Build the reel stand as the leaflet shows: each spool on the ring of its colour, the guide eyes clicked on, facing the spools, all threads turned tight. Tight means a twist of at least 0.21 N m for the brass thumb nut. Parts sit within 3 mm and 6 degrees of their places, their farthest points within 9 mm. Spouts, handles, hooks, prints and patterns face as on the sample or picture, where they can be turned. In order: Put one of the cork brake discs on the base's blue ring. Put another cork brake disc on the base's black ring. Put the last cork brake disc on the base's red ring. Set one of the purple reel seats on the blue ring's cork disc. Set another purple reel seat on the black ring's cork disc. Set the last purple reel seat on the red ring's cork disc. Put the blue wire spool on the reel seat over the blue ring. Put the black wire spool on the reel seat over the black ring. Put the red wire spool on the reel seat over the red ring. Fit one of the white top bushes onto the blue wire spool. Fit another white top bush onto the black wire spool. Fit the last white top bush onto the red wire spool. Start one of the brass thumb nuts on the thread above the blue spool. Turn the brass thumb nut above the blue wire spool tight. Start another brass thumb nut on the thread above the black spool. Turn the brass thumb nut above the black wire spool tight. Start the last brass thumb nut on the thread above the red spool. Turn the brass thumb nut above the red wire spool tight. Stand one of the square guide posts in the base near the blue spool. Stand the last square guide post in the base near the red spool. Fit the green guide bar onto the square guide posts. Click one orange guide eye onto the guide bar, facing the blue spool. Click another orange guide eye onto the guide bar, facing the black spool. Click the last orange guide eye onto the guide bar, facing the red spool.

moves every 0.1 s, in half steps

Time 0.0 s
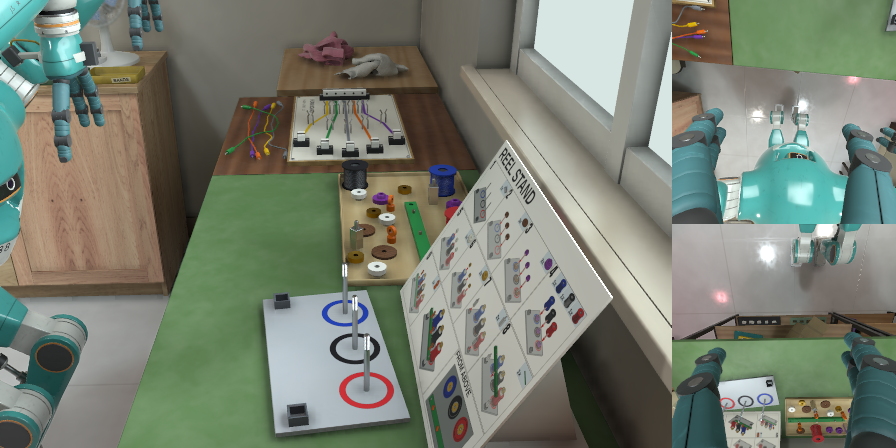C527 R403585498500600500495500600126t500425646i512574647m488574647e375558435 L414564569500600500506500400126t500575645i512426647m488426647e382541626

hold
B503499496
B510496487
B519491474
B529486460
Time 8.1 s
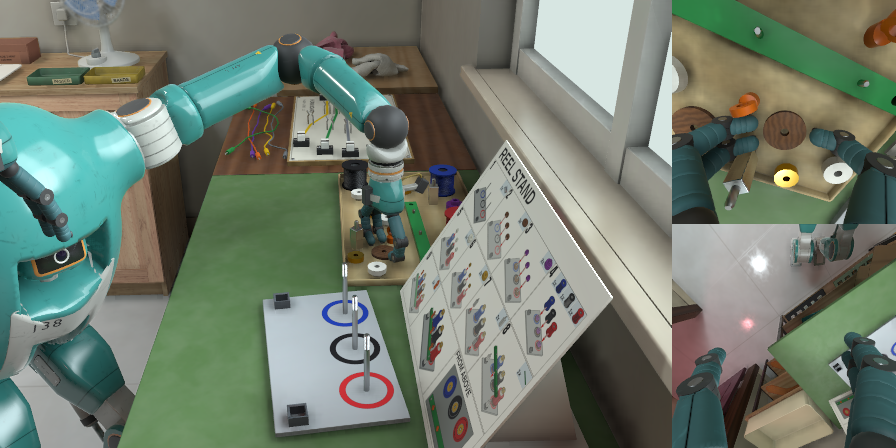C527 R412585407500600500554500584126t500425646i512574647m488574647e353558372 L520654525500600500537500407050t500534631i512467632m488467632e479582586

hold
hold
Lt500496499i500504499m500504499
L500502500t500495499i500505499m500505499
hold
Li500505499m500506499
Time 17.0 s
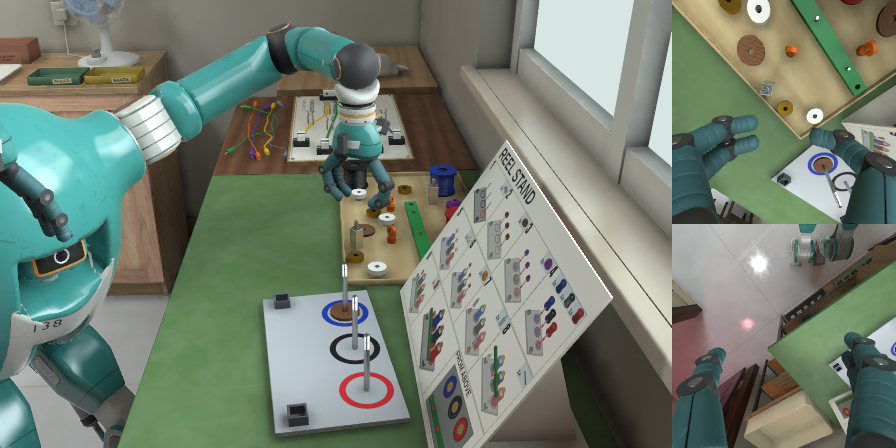C527 R412585407500600500554500584126t500425646i512574647m488574647e353558372 L508628524500600500571500429050t500534631i512467632m488467632e474578590

L511516592502568499500
L510516579503568501500
L510520567503546501500
L509524556500518500500e473522529
L505524535
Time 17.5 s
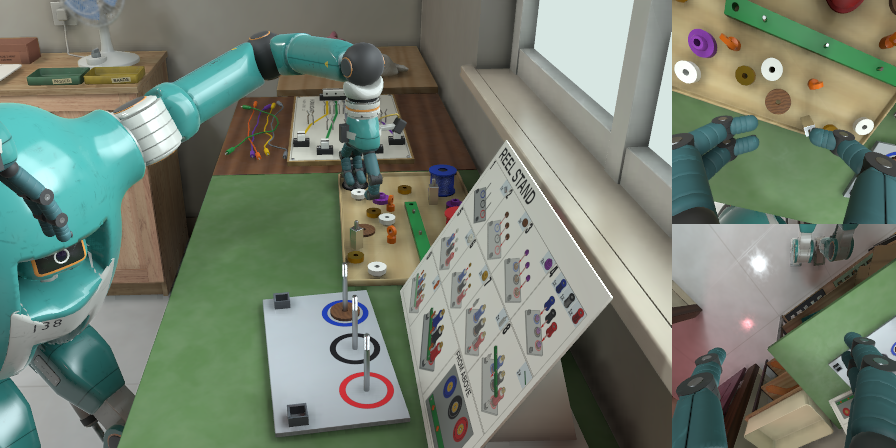C527 R412585407500600500554500584126t500425646i512574647m488574647e353558372 L510633545500600500532500405050t500534631i512467632m488467632e464584602

L501520513500502500500
L500512504
L500504500
hold
hold
hold
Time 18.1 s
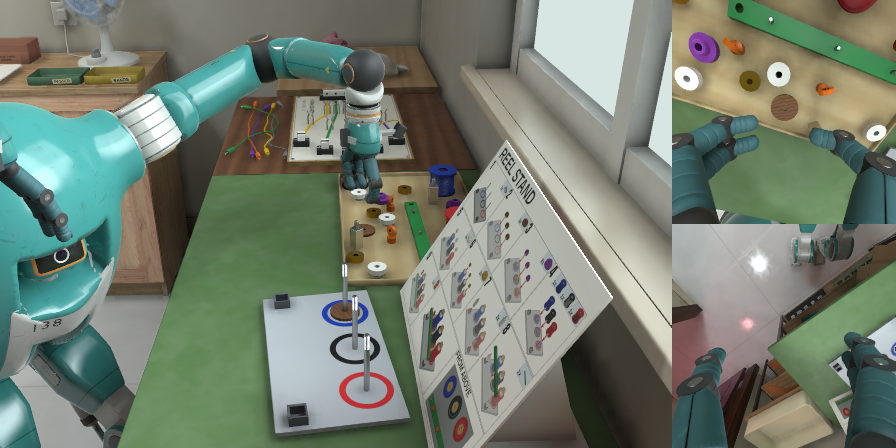C527 R412585407500600500554500584126t500425646i512574647m488574647e353558372 L511636547500600500531500405050t500534631i512467632m488467632e463585603

L500516500
L502536499
L502548499
L500550500
L500550500
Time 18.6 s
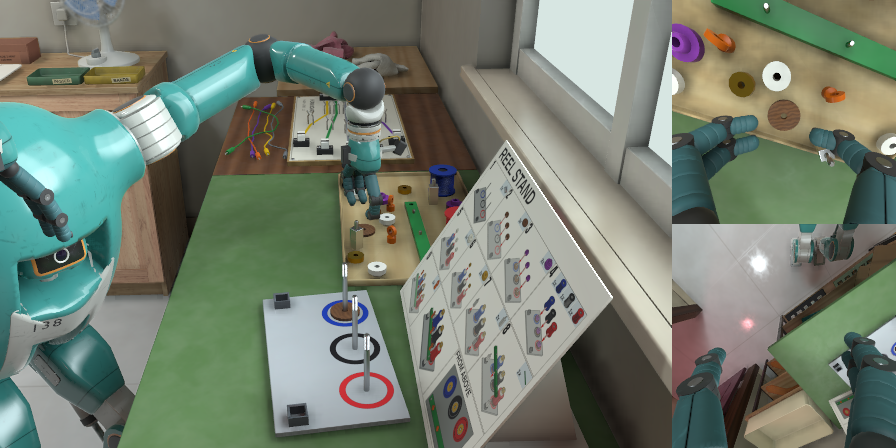C527 R412585407500600500554500584126t500425646i512574647m488574647e353558372 L511645547499600501531501405050t500534631i512467632m488467632e463585603

L500548500
L500540500
L500528500
L500514500
hold
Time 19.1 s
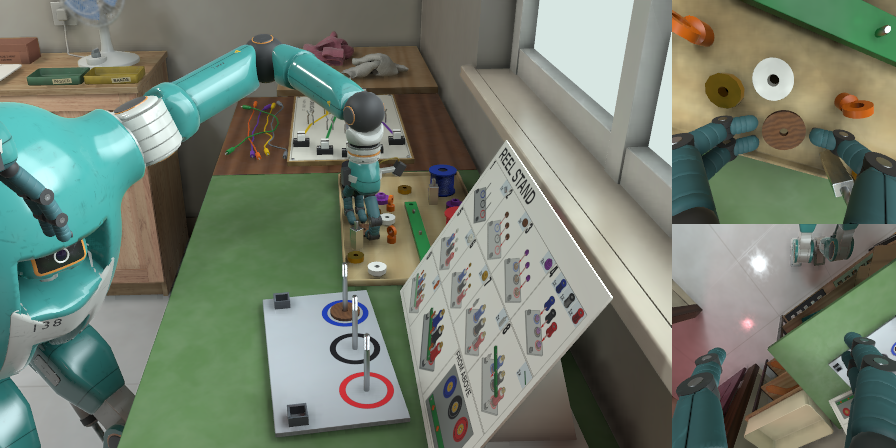C527 R412585407500600500554500584126t500425646i512574647m488574647e353558372 L511654547500600500531501405050t500534631i512467632m488467632e463585603

hold
hold
L500500500t500495498i500508498m500505498
L500502500i500510498
Li500504498
Lt500498499i500505499m500505499
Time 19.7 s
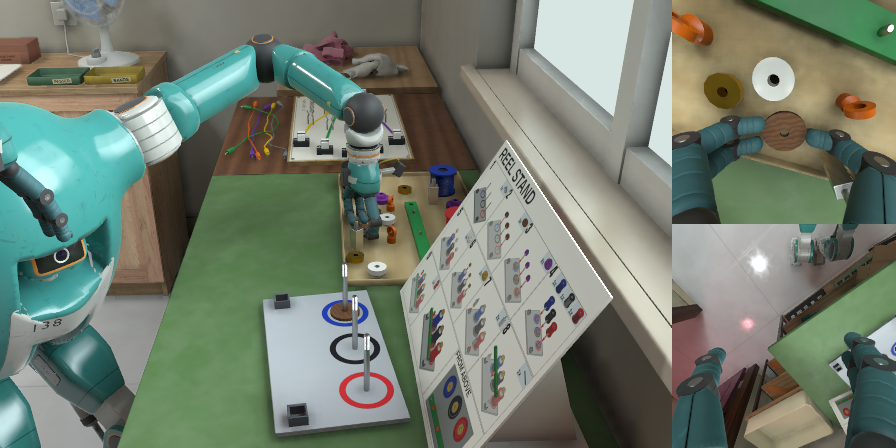C527 R412585407500600500554500584126t500425646i512574647m488574647e353558372 L511655547500600500531500405040t500530630i512474631m488472631e463585603

Lt500495500m500505500
Lt500497500i500501500m500501500
Lt500495499i500502499m500500499
hold
Lt500497499m500501499
hold
L500498500
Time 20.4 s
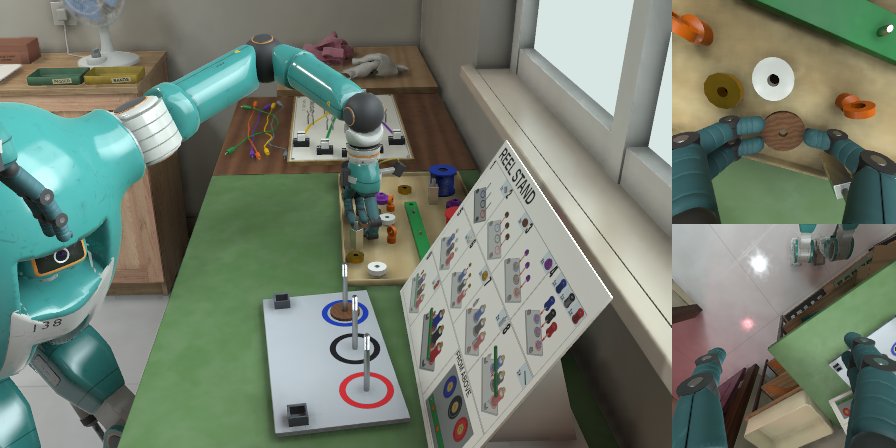C527 R412585407500600500554500584126t500425646i512574647m488574647e353558372 L511655547500600500531500405038t500528630i512473631m488473630e463585603

L500486500
L500470500
L500448500
L501426497
L499412484
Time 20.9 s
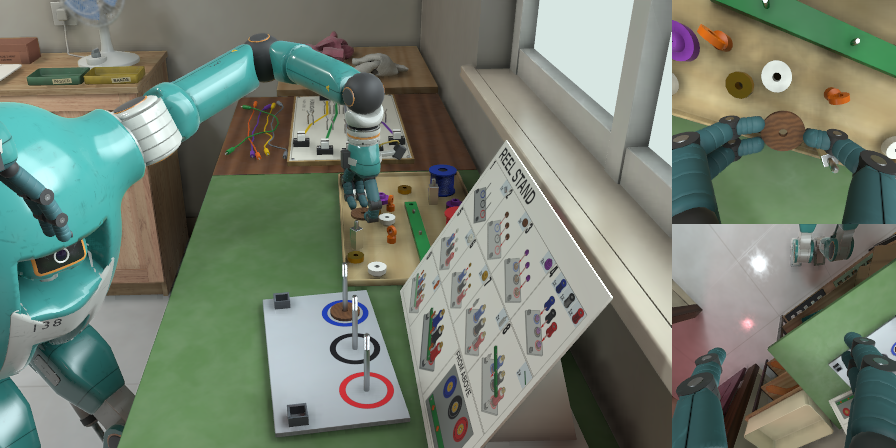C527 R412585407500600500554500584126t500425646i512574647m488574647e353558372 L511643547500600500531500405038t500528630i512473631m488473630e462585603

L497412469500498500500
L496432453500488500500t500497499i500504499
L496460446500478500500
L496480441500470500500i500503499
L497488440501466502500m500501500
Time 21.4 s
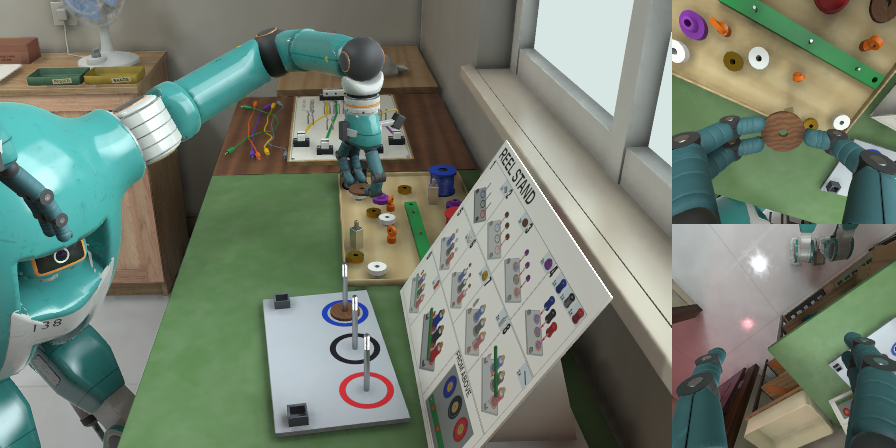C527 R412585407500600500554500584126t500425646i512574647m488574647e353558372 L510628534500600500545500411037t500528630i512474631m488473630e469580596

L497492431500462500500
L496494422500462500500
L492496417500462500500e535472443
L493496414500462500500e533468436
L495494413499462498500i500504499m500502500e531472433
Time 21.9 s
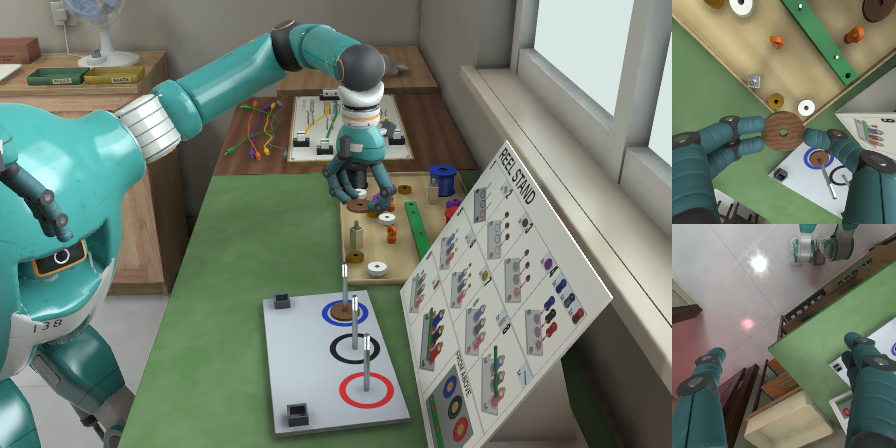C527 R412585407500600500554500584126t500425646i512574647m488574647e353558372 L509626515500600501571501430037t500528630i512474631m488473630e479574581

L494498412498460501500e530476429
L494496412498462501500e527478426
L494496412499462498500e523478424
L494496412499462498500e519480422
L495496413500462500500i500503499m500501500e513480420
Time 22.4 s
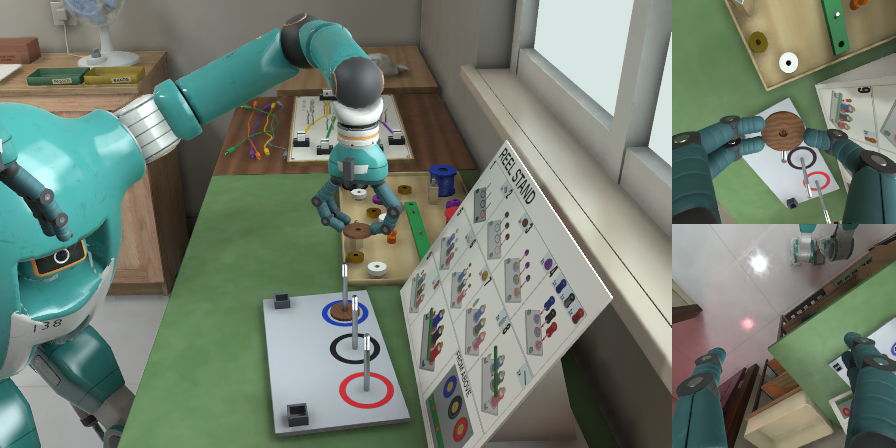C527 R412585407500600500554500584126t500425646i512574647m488574647e353558372 L507625489500600501593500463037t500528630i512474631m488473631e486567560

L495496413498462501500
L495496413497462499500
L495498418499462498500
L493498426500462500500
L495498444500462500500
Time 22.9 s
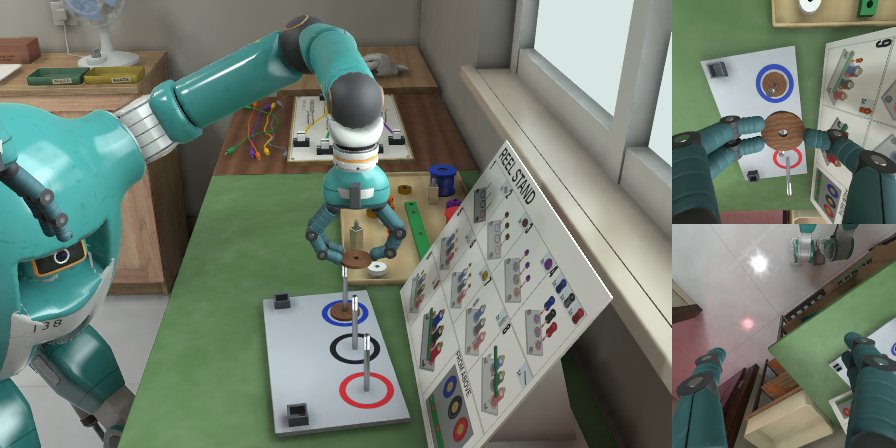C527 R412585407500600500554500584126t500425646i512574647m488574647e353558372 L505624466500600501600500498037t500528630i512474631m488473631e488564538

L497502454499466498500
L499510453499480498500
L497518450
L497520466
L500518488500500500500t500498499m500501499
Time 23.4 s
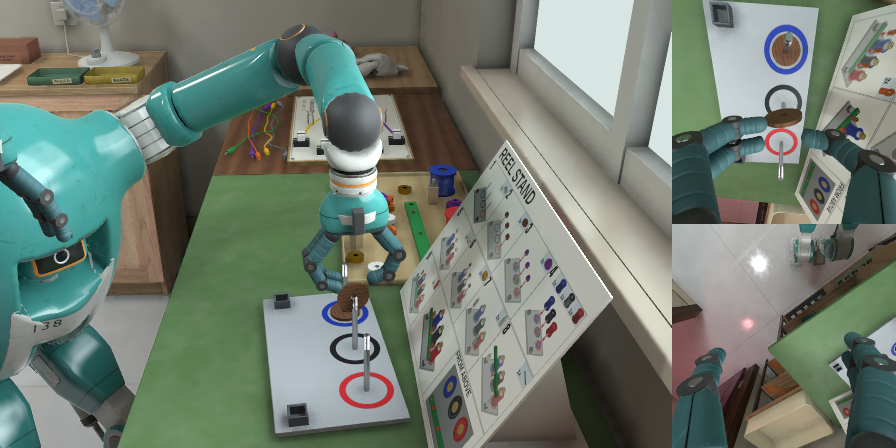C527 R412585406500600500554500584126t500425646i512574647m488574647e353558372 L505628454501600501599499515033t500525629i512476630m488473631e487566526

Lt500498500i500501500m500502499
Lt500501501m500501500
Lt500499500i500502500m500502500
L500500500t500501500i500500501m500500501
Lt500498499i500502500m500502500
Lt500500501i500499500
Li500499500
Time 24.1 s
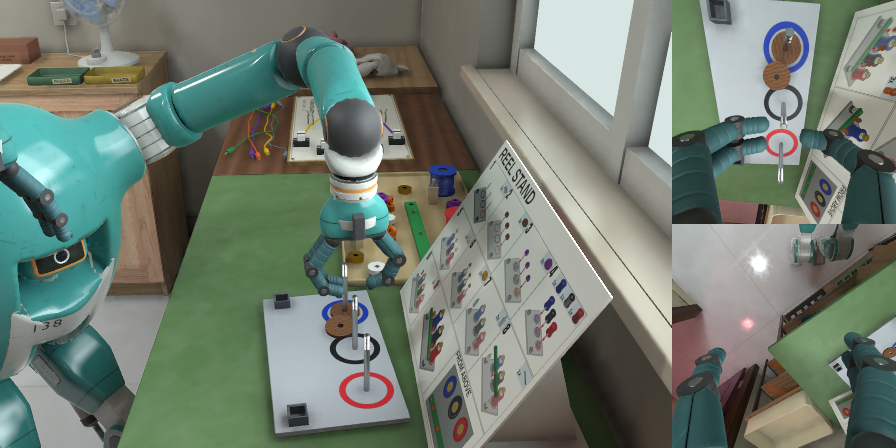C527 R412585407500600500554500584126t500425646i512574647m488574647e353558372 L505629454501600501599499515030t500524629i512478630m488476631e488566526

Lt500501501
Lt500503500i500497500m500498500
L495502510t500510502i500490502m500490502
L491506523503500501500i500490502
L485512536504500500500
L480520543507500500500
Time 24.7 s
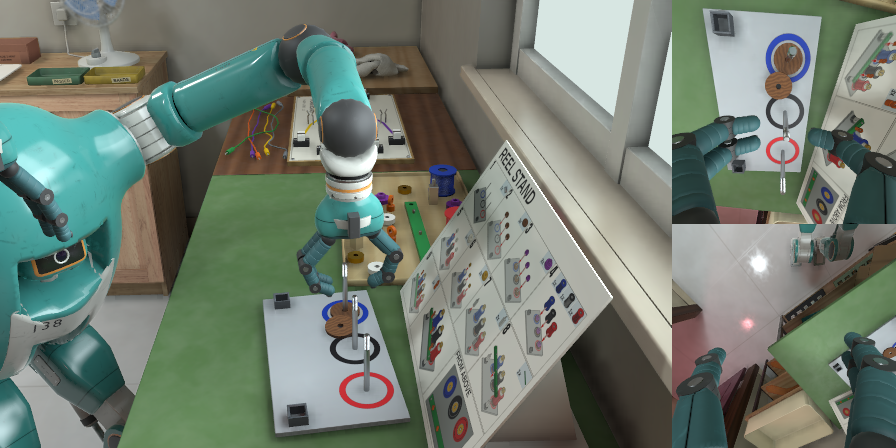C527 R412585407500600500554500584126t500425646i512574647m488574647e353558372 L503630458501600503599499515048t500533632i512468632m488468632e488566530

L481534541507500500500t500501500
L486546530
L492552517
L497552507
L498538501
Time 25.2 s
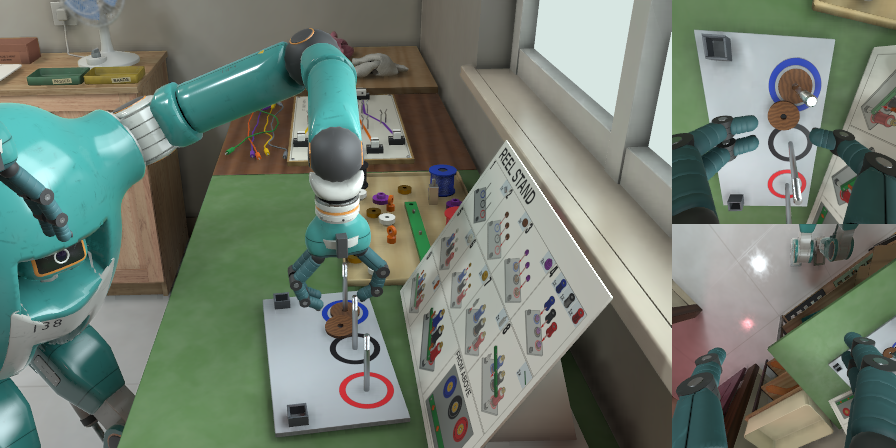C527 R412585407500600500554500584126t500425646i512574647m488574647e353558372 L500642465501600506599498515050t500534632i512467632m488467632e490569535

L500522500
hold
L500502500
hold
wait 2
L500516500
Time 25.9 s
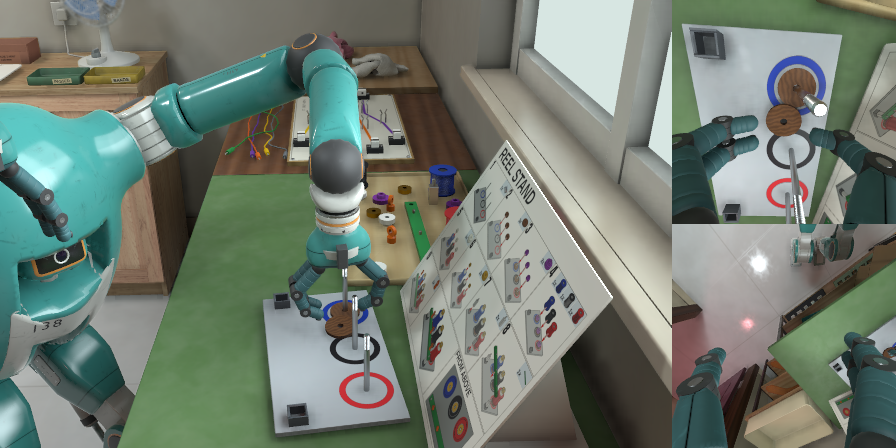C527 R412585407500600500554500584126t500425646i512574647m488574647e353558372 L499645465501600506599498515050t500534632i512467632m488467632e491571534

L500534500
L502536499
L502528499
L500514500e500500496
L500504500
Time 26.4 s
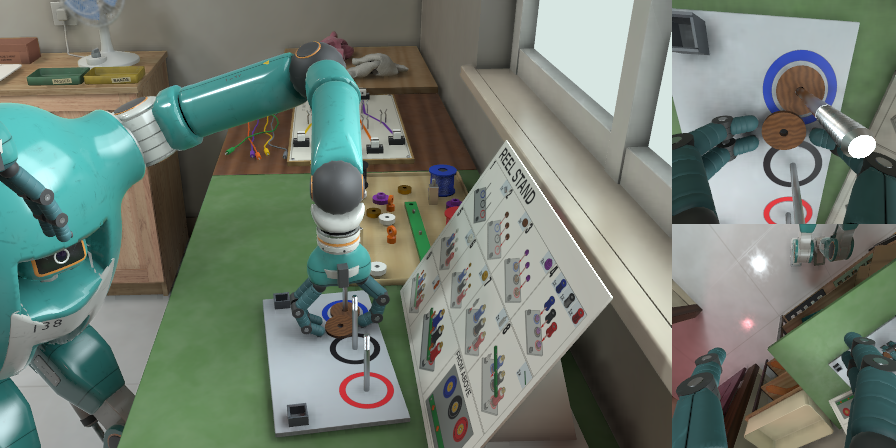C527 R412585407500600500554500584126t500425646i512574647m488574647e353558372 L500652465501600506599499515050t500534632i512467632m488467632e491573533

hold
hold
Lt500496498i500504498m500504498
L500502500t500495498i500505498m500505498
hold
Li500505500m500505500
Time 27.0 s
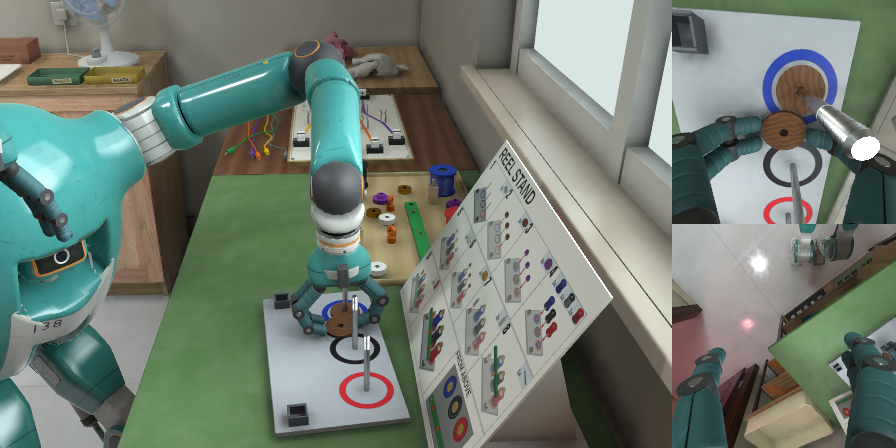C527 R412585407500600500554500584126t500425646i512574647m488574647e353558372 L500653465501600506599498515042t500530630i512471631m488471630e491573533

Lt500494500i500505500m500505500
Lt500495500i500505500m500505500
Lt500497499i500500499m500500499
Lt500496498i500502499m500501499
hold
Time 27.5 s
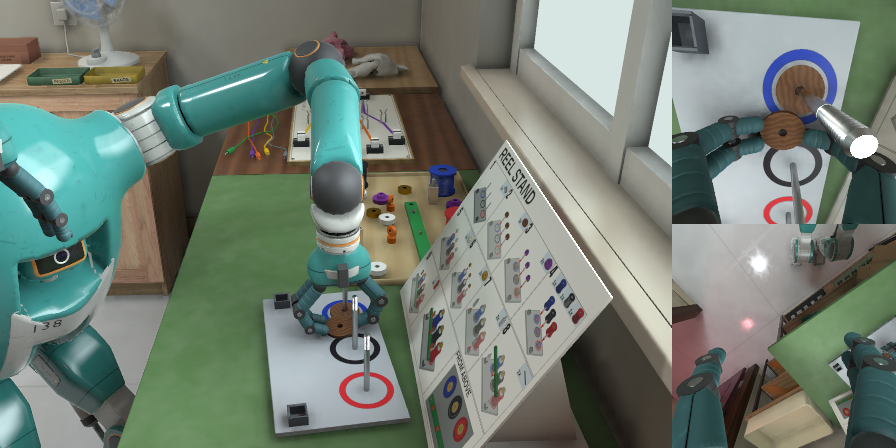C527 R412585407500600500554500584126t500425646i512574647m488574647e353558372 L500652465501600506599498515038t500527630i512473631m488473631e491573533

Li500503499m500503499
L500498500
L500488500
L500474500
L500456500
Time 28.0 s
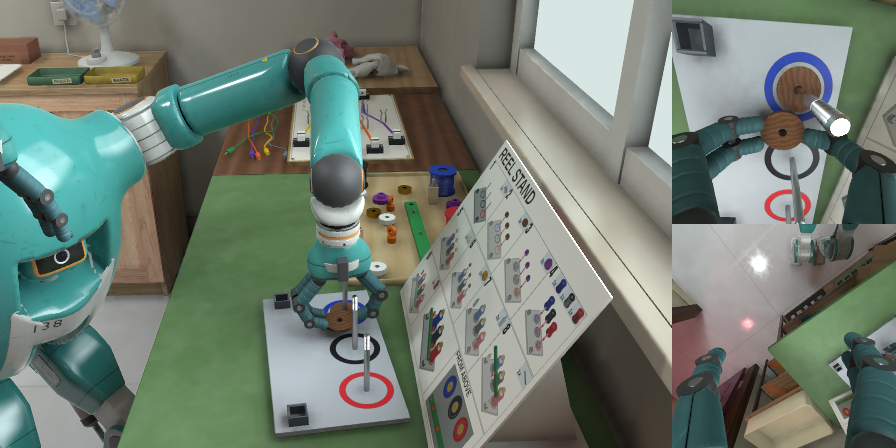C527 R412585407500600500554500584126t500425646i512574647m488574647e353558372 L500650465501600506599499515037t500527629i512473631m488473631e491572533

L500438500
L501420497502500499500
L504410488500500500500
L513420468493500500500
L522444453487500501500e491484478
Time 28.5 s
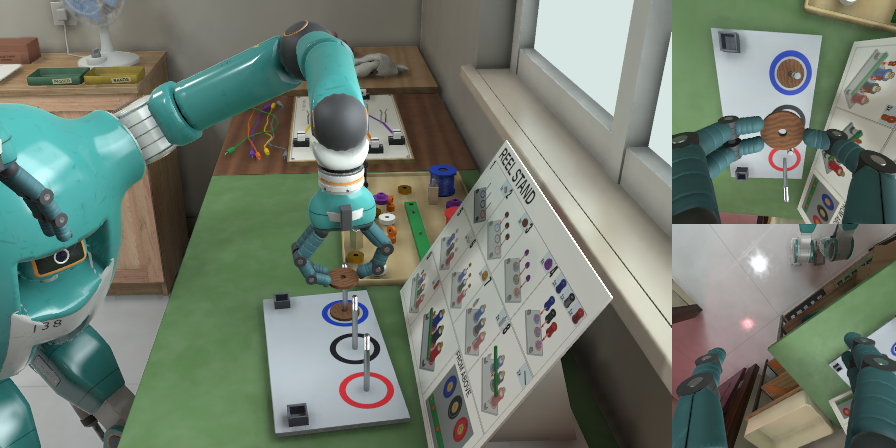C527 R412585407500600500554500584126t500425646i512574647m488574647e353558372 L502628460501600502599499515037t500527629i512473631m488473631e488565533

L522476453487500501500
L519504462489500502500
L510518479494500502500
L505516492
hold
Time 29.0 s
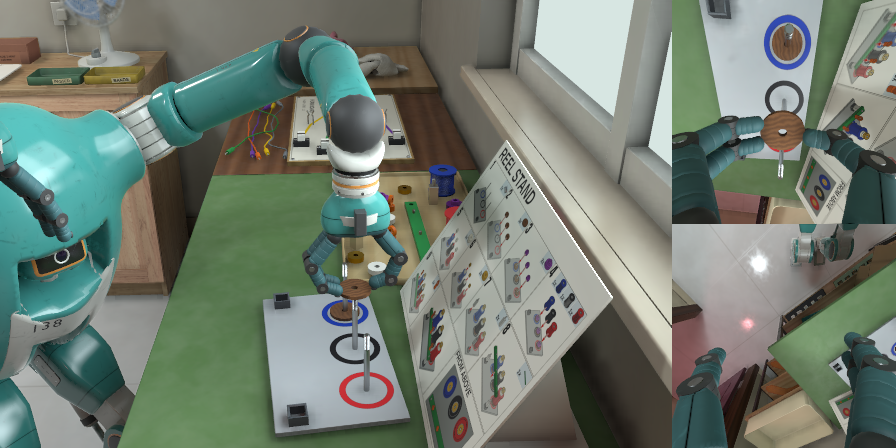C527 R412585407500600500554500584126t500425646i512574647m488574647e353558372 L505629453499600496599501515037t500527629i512473631m488473631e488566529

hold
hold
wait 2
L500504500
L500508500502500499500
L500512500
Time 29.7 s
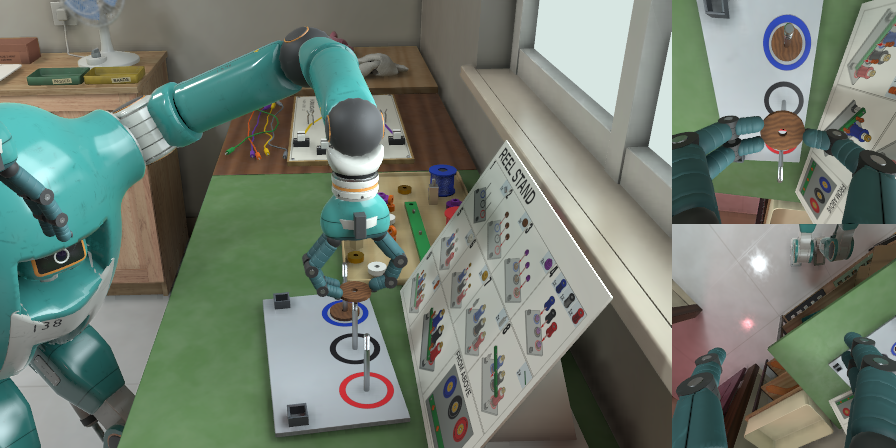C527 R412585407500600500554500584126t500425646i512574647m488574647e353558372 L505630454500600496599501515037t500527629i512473631m488473631e488567529

L500512500502502499500
L500510500
L500508500
hold
hold
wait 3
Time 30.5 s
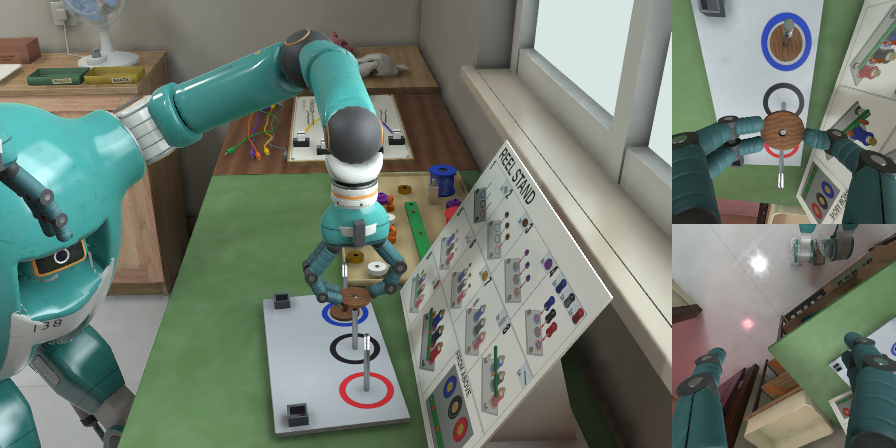C527 R412585407500600500554500584126t500425646i512574647m488574647e353558372 L505632454500600497599500514037t500527629i512473631m488473631e489568528

L500512500
L500528500
L500546500
L502558499
L500564500
